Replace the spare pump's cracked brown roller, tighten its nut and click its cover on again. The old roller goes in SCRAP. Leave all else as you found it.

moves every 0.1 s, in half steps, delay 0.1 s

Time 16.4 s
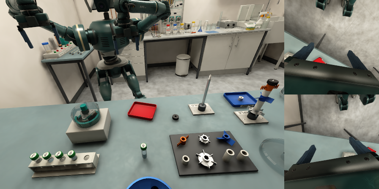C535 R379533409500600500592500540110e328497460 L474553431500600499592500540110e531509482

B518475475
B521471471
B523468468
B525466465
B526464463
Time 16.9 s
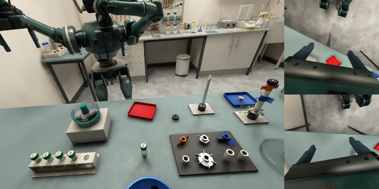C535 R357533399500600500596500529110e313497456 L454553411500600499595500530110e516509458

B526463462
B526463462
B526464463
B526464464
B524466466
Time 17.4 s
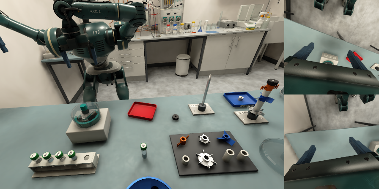C535 R326533390500600500599500515110e291497452 L424553388500600499599500516110e492509425

B522469469
B520473472
B517477476
B514481480
B510486486
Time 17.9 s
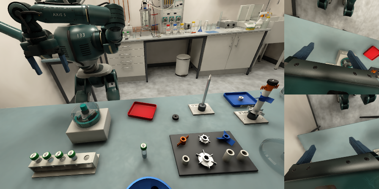C535 R302533386501600500600499505110e273497452 L399553374500600499600500505110e470509402

B507492491
B503497496
hold
hold
hold
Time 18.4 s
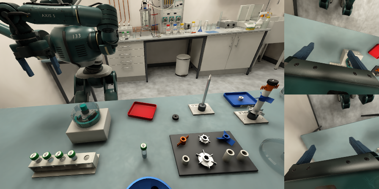C535 R297533386500600500600500502110e268497452 L393553371500600499600500503110e463509396

hold
L513502490500504500494
L528504478500508500481
L545506463500514500500
L558506451500520500475
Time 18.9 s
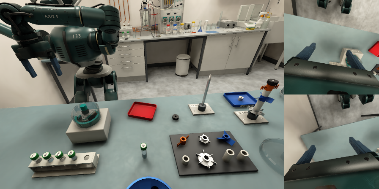C535 R297533386500600500600500502110e268497452 L398554368500600499600500498096e465511396

L567506446500522500500
L573508441500524500478
L576508438500524500500
L575510440500524500488e524512506
L575508440499524498500
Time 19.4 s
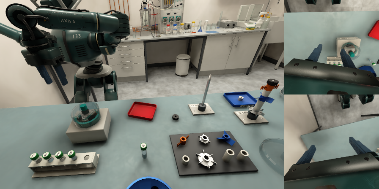C535 R297533386500600500600500502110e268497452 L417556352499600500597501477056e475517397

L573508441499524498500
L570508444500522500500
L562508450500520500500
L544504463499516498500
L527504476499510498500
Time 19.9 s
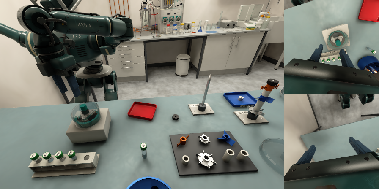C535 R297533386500600500600500502110e268497452 L436558337499600501591501458055e478520397

L515502488
hold
hold
hold
L506514504498502501483
L512530508
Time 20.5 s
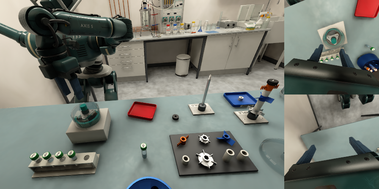C535 R297533386500600500600500502110e268497452 L438558335500600500589500455055e477521397

L514538507500500500500e522512506
L509540505e517512506
L503540503e512514502
L503538501
L500532500
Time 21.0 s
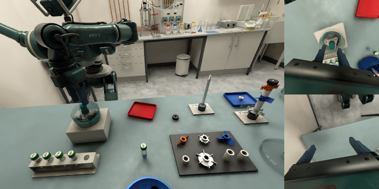C535 R297533386500600500600500502110e268497452 L441568337500600500589500454038e482525398

L500528500
L500516500
hold
hold
L500500500500500500475
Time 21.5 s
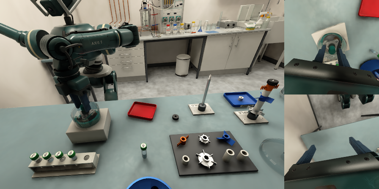C535 R297533386500600500600500502110e268497452 L441574337500600500589500454038e483527398

hold
hold
hold
hold
hold
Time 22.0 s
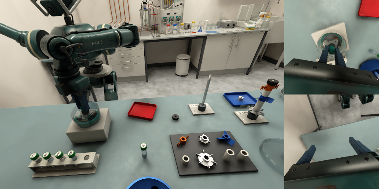C535 R297533386500600500600500502110e268497452 L441574337500600499589500455021e483527398

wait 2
L498478501
L498458501
L498460501
L500486500
hold
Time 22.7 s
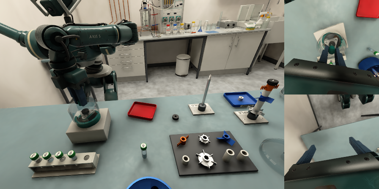C535 R297533386500600500600500502110e268497452 L441568337500600500589500454021e483525398

hold
hold
L500482500500510500500
L498462501500520500500
L491454504500524500500
L480462508500528500500
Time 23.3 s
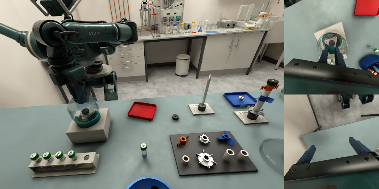C535 R297533386500600500600500502110e268497452 L441564337500600500585500448021e482524398

L461476515500532500500
L441490525500536500500e481488495
L421498533500542500500e473488491
L410500538500546500500
L401502539500550500500
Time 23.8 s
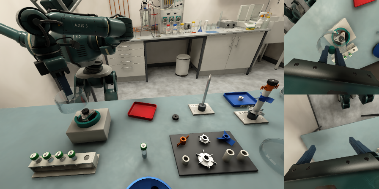C535 R297533386500600500600500502110e268497452 L428558342500600500564500424021e477520397

L401506539501554502500
L405520538501558502500
L417536535500560500500e457512483
L432556529500562500500e464518484
L448570521501562502500
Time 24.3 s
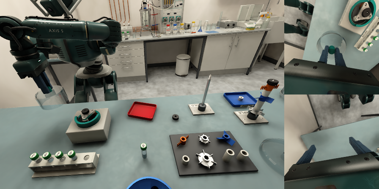C535 R297533386500600500600500502110e268497452 L402563352500600500517500401021e465522392

L465586514501560502500
L480594510500556500500
L491582506500544500500
L498564501500530500500
L500542500500516500500
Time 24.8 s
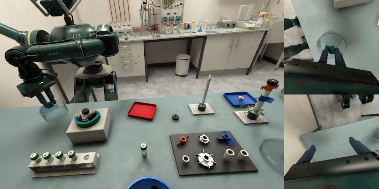C535 R297533386500600500600500502110e268497452 L393585356500600500465500406021e461533389

L501526502500508500500
L502510499
L502502499
Le500494500
hold
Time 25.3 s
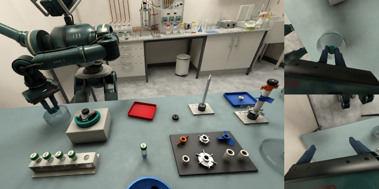C535 R297533386500600500600500502110e268497452 L393591356500600500457500410021e461537388

hold
L500502500500500500517
hold
hold
hold
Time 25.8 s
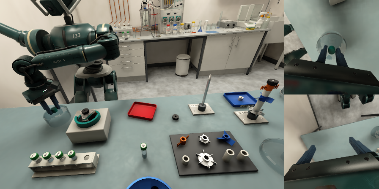C535 R297533386500600500600500502110e268497452 L394592356500600499457499410032e461536388

hold
hold
L500482500500510500500
L500460500500524500500
L505440496500540500500
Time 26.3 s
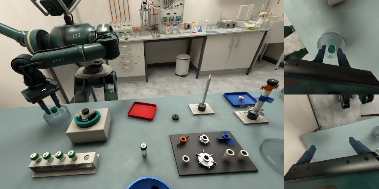C535 R297533386500600500600500502110e268497452 L394589356500600500453500412038e461536388

L510428494500552500500
L524432490500558500500
L539442485500560500500e521472511
L557458475500564500500
L572472469500566500500
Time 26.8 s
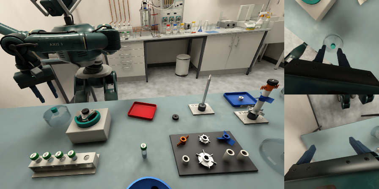C535 R297533386500600500600500502110e268497452 L400572353500600499416500446038e464528390

L586486466500566500500
L591498464500564500500
L594500461500564500500e545504517
L592500461500564500500e538504515
L587500465500560500500e534504515
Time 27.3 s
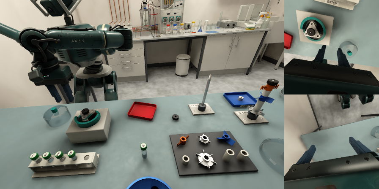C535 R297533386500600500600500502110e268497452 L424569343500600500400500505038e476529394

L578502469500554500500
L559500475499540498500
L538500483499526498500
L519500493500514500500
hold
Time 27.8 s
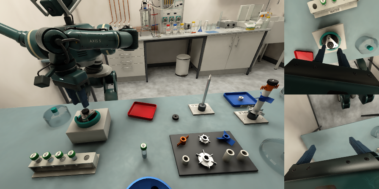C535 R297533386500600500600500502110e268497452 L441569337500600500409500542038e483530397

hold
hold
L499512498499506498500
L501526497499510498500
L500534500500508500500
L500532500
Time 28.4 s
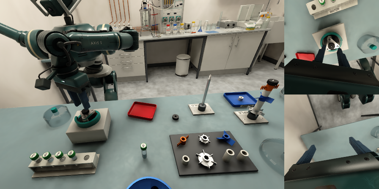C535 R297533386500600500600500502110e268497452 L441572337501600500411501546038e483532397

L500528500
L500522500
hold
L501504502
L500500500500500500475
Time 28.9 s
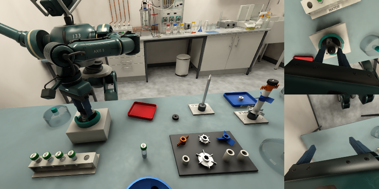C535 R297533386500600500600500502110e268497452 L441579337500600500412500547038e484535397

hold
hold
hold
hold
hold
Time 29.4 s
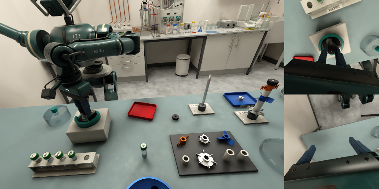C535 R297533386500600500600500502110e268497452 L441579337500600500412500547025e484535397

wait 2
L500498500500454500500e501492502
L500496500500408500500
L500496500500388500500
L500496500500388500500
L500496500499388498500e497492499
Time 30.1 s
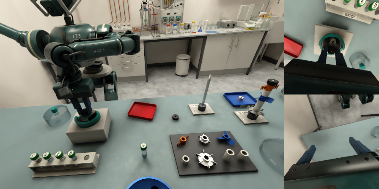C535 R297533386500600500600500502110e268497452 L441579337500600500401500484025e484535397

L500496500499388498500
L498496501499388498500
L498496501499388498500e497494499
L498496501499386498500
L497494499499388498500
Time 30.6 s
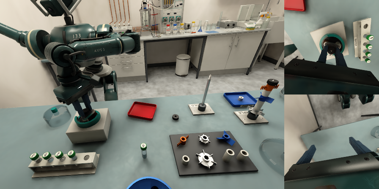C535 R297533386500600500600500502110e268497452 L441579337500600500466500406025e484534398

L497494499500390500500e498492501
L497494499500388500500
L497494499500388500500
L499494498500388500500e497494499
L499494498499388498500
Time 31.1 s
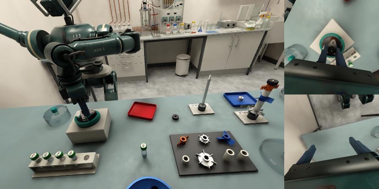C535 R297533386500600500600500502110e268497452 L441579337500600500565500424025e484533398

L499494498497388499500
L499494496497388499500e498490501
L499494496497388499500
L499494496497386499500
L501494497499386498500
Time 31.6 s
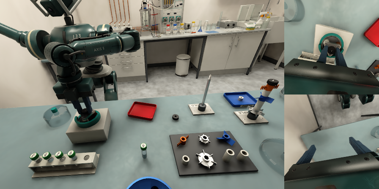C535 R297533386500600500600500502110e268497452 L441579337500600500598500518025e484532398

L501494497499388498500e498488501
L501494497499388498500
L501492497499388496500
L501492497499386496500
L501492497499388498500e496486500
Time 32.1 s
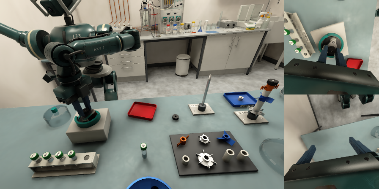C535 R297533386500600500600500502110e268497452 L441579337500600500533500595025e484531398

L501492497499388498500
L502492499499386498500
L502492499499396498500
L502492499499436498500
L502492499500476500500
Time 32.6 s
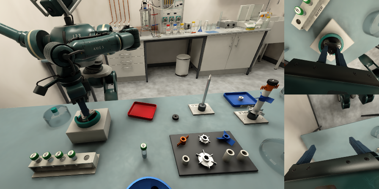C535 R297533386500600500600500502110e268497452 L441578337500600500439500579025e484530398

hold
hold
L502492499499500498510
L502492499499500498509
hold
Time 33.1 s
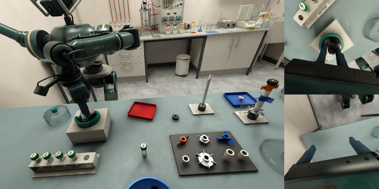C535 R297533386500600500600500502110e268497452 L441577336500600499435501576034e484530398

hold
L498506501501526502500
L499508503501570502500e503500501
L501506502500600500500
L500502500500612500500
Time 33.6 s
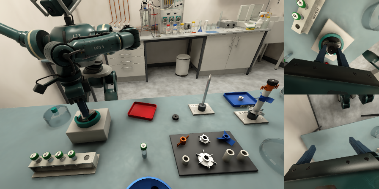C535 R297533386500600500600500502110e268497452 L441578337500600499464500593034e484530398

L500502500502612499500
L499500498500614500500e497500497
L500500500500614500500
L501500502500612500500
L500500500502612499500
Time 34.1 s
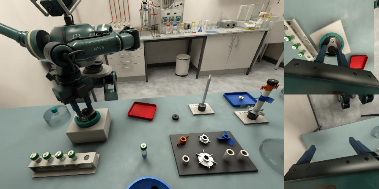C535 R297533386500600500600500502110e268497452 L441578337500600499564500577034e484531398

L500500500502612499500e497500499
L500500500500612500500
L500500500501610502500
L500500500501612502500
L500500500500612500500e500498500
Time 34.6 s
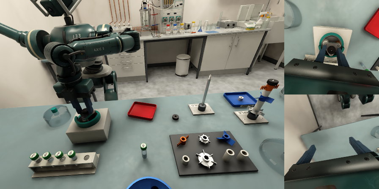C535 R297533386500600500600500502110e268497452 L441579337500600500598500483034e484532398

L500500500500612500500
L500500500500612500500
L500500500500612500500
L500500500500612500500e500498500
L500500500500612500500
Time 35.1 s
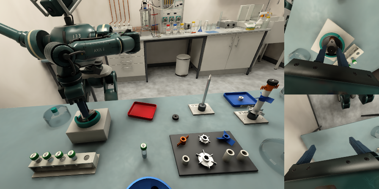C535 R297533386500600500600500502110e268497452 L441579337500600500534500406034e484534398

L500500500500614500500
L500500500502612499500
L500500500500612500500e497496497
L500500500500614500500
L500498500500612500500
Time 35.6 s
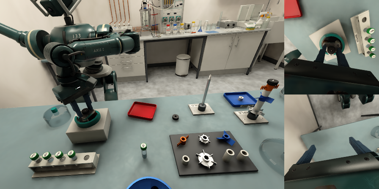C535 R297533386500600500600500502110e268497452 L441579337500600500434500425034e484534397

L500500500500612500500
L500500500500610500500e499502498
L500500500501612502500
L500500500501614502500e499500498
L500500500500588500500
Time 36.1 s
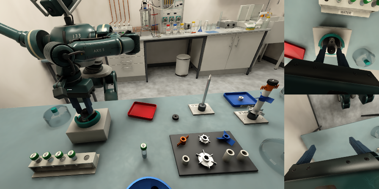C535 R297533386500600500600500502110e268497452 L441578337500600500402500520034e484535397

L500500500500542500500
hold
hold
hold
L500500500500500500479
hold
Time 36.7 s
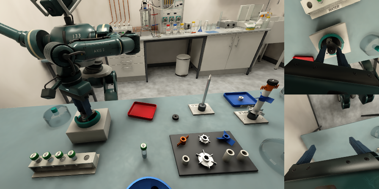C535 R297533386500600500600500502110e268497452 L441578337500600500412500548034e484535397

hold
hold
hold
hold
L500500500500474500500
L500498500500430500500
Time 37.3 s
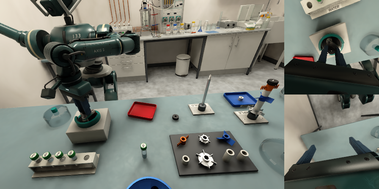C535 R297533386500600500600500502110e268497452 L441578337500600500411500546025e484535397

L500496500499398498500e497492499
L500496500499388498500
L500496500499388498500
L500496500499388498500e497492499
L500496500499388498500
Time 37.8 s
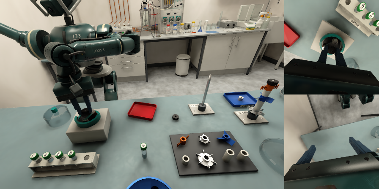C535 R297533386500600500600500502110e268497452 L441578337500600500411500454025e484535397

L500496500499388498500
L500496500499386498500e497494499
L499496498499388498500
L499496498500388500500
L499494498500388500500e497492499
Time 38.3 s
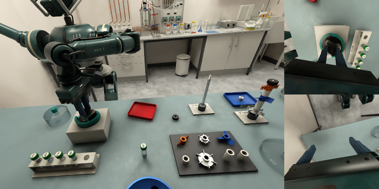C535 R297533386500600500600500502110e268497452 L441578337500600500496500400025e484533398

L499494498500386500500
L499494498499386498500
L499494498499386498500e498494501
L499494498497388499500
L499494498497388499500
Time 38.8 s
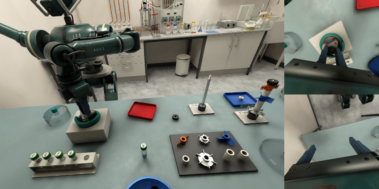C535 R297533386500600500600500502110e268497452 L441578337500600500585500448025e484533398

L499494498497388499500e497490499
L499494498497386499500
L499494498499388498500
L501494497499388498500e498492501
L501494497499388498500
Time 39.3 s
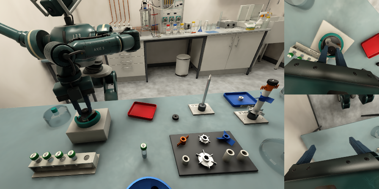C535 R297533386500600500600500502110e268497452 L441578337500600500588500548025e484532398

L501494497499386498500
L501494497499386498500e498490501
L501492497499388498500
L501492497499388498500
L501492497499388498500
